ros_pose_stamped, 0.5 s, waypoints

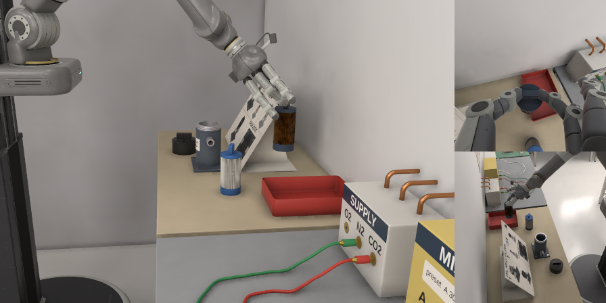R 756 -247 276, 68 -23 -69, -32 -95 1, 25, tips 0 -26 175, 30 99 175, 0 23 177, -30 94 176. Base. Camera 430 -1439 508, 14 94 -30, 99 -14 2
pose: {position: {x: 0.7560, y: -0.2467, z: 0.2759}, orientation: {x: 0.908, y: -0.146, z: 0.386, w: 0.067}}
gripper: {position: 0.0250}
thumb: {thumb_x: 0.0000, thumb_y: -0.0257, thumb_z: 0.1749}
index: {index_x: 0.0303, index_y: 0.0985, index_z: 0.1751}
middle: {middle_x: 0.0000, middle_y: 0.0226, middle_z: 0.1770}
ring: {ring_x: -0.0303, ring_y: 0.0941, ring_z: 0.1764}
base: {forward: 0.0000, left: 0.0000, turn_left: 0.000}

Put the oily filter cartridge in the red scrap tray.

pose: {position: {x: 0.8134, y: -0.3240, z: 0.2350}, orientation: {x: 0.899, y: -0.184, z: 0.387, w: 0.087}}
gripper: {position: 0.0102}
thumb: {thumb_x: 0.0000, thumb_y: 0.0008, thumb_z: 0.1639}
index: {index_x: 0.0303, index_y: 0.0981, index_z: 0.1753}
middle: {middle_x: 0.0000, middle_y: -0.0170, middle_z: 0.1574}
ring: {ring_x: -0.0303, ring_y: 0.0941, ring_z: 0.1768}
